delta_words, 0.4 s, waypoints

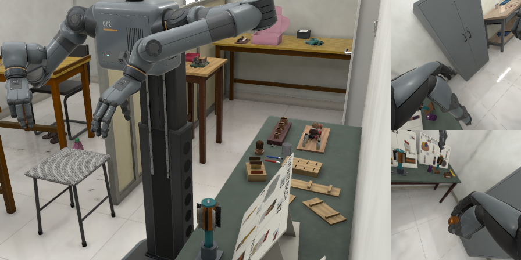R -530 497 1242, 2 100 2, 25 1 -97, 19, tips 17 28 124, 25 64 125, 6 64 124, -14 43 56. L -238 451 1109, -13 99 10, 61 0 80, 96, tips 17 13 122, 29 -106 123, 6 -107 125, -18 -107 121. Base. Camera 885, -1 39 92, 100 1 0

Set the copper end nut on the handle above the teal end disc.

R right 1 up 1 away 2 cw 1 close 15t501518495i499490497m500491496r500499500 L away 1 ccw 1 B599500501
